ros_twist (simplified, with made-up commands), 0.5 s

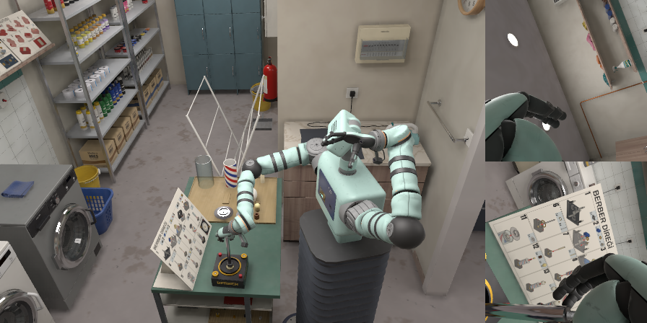R 487 -62 1107, -12 -40 -91, 96 -28 0, 23, tips 12 22 104, 21 57 106, 5 57 105. L 156 258 1711, 81 55 -21, -58 69 -44, 81, tips 13 10 103, 18 -89 104, 3 -90 105. Base. Camera 548 1127 2340, -11 -81 -57, -98 17 -6

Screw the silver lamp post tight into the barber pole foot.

right_twist: {linear: {x: -0.001, y: 0.003, z: -0.002}, angular: {x: -0.56, y: 0.10, z: 0.37}}
right_gripper: {position: 0.023}
right_thumb: {thumb_x: 0.000, thumb_y: 0.000, thumb_z: 0.000}
right_index: {index_x: 0.000, index_y: 0.000, index_z: 0.000}
right_middle: {middle_x: 0.000, middle_y: 0.000, middle_z: 0.000}
left_twist: {linear: {x: 0.000, y: 0.000, z: 0.000}, angular: {x: 0.00, y: 0.00, z: 0.00}}
left_gripper: {position: 0.081}
left_thumb: {thumb_x: 0.000, thumb_y: 0.000, thumb_z: 0.000}
left_index: {index_x: 0.000, index_y: 0.000, index_z: 0.000}
left_middle: {middle_x: 0.000, middle_y: 0.000, middle_z: 0.000}
cmd_vel: {linear: {x: 0.000, y: 0.000}, angular: {z: 0.000}}
